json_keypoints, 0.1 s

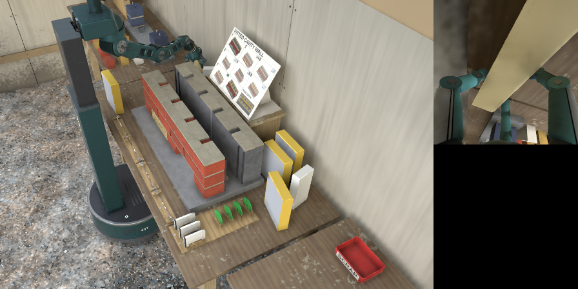R 635 304 823, 4 20 -98, -98 17 -1, 73, tips 0 -44 153, 39 23 153, -39 22 152. Base. Camera -291 -1757 2245, 34 64 -68, 88 -47 0
{"arm": {"points": [629.8, 279.1, 940.8, 680.6, 295.6, 823.8, 589.2, 311.7, 823.1], "thumb": [0.0, -44.0, 152.7], "index": [39.1, 22.6, 152.7], "middle": [-38.9, 22.5, 152.3]}, "base": [0.0, 0.0, 0.000]}

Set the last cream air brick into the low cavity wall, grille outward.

{"arm": {"points": [629.1, 278.8, 974.9, 672.5, 296.0, 857.6, 595.9, 310.8, 857.4], "thumb": [0.0, -29.3, 149.6], "index": [30.6, 17.8, 151.5], "middle": [-30.5, 17.8, 150.5]}, "base": [-0.3, 0.0, 0.000]}
